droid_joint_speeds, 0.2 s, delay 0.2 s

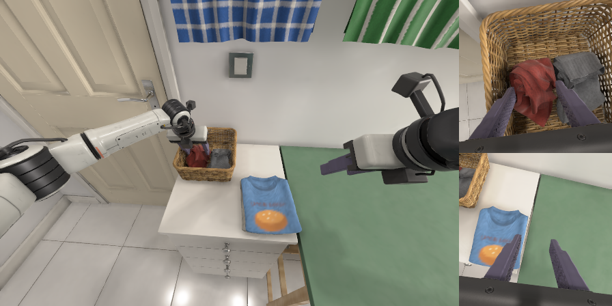R joints 91 72 -73 143 -103 90 70, 401 -255 1042, 50 0 -87, 0 -100 0, 51. L joints 73 23 -80 70 -120 70 44, 651 132 857, 38 -6 -92, -7 -100 3, 72. Torso joints 373. Base. Head 0 45. Camera 152 0 1344, 71 0 -71, 0 -100 0

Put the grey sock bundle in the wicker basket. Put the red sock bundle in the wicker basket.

[0.00, 0.00, 0.00, 0.00, 0.00, 0.00, 0.00, 0.60, 0.25, 0.13, 0.13, 0.35, 0.17, 0.38, 0.11, 0.44, 0.000, 0.000, 0.000, 0.00, 0.00, 0.00]
